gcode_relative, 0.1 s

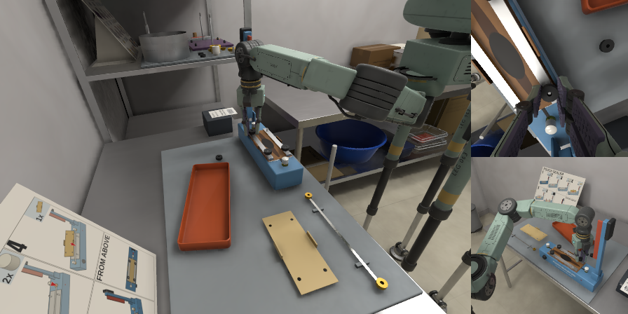R 699 -66 907, 0 0 -100, 97 -24 0, 22. Base. Camera 749 674 1281, 2 -84 -55, -100 2 -6

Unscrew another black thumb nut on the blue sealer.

G91 G1 X0.1 Y0.4 Z0.5 A0.0 B0.0 C8.7 S0.0
